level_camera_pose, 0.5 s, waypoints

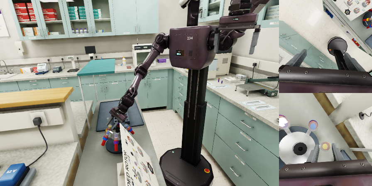R -220 560 860, -61 78 -15, -75 -50 42, 37. L 353 76 600, 0 100 0, -72 0 70, 110. Base. Camera 684, -2 36 93, 100 5 0
R445640465439578485425450542037 L588519400500600500428500570110 B500500500

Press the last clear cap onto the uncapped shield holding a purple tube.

R448631470440578485425450543037 L589519400500600500428500570110
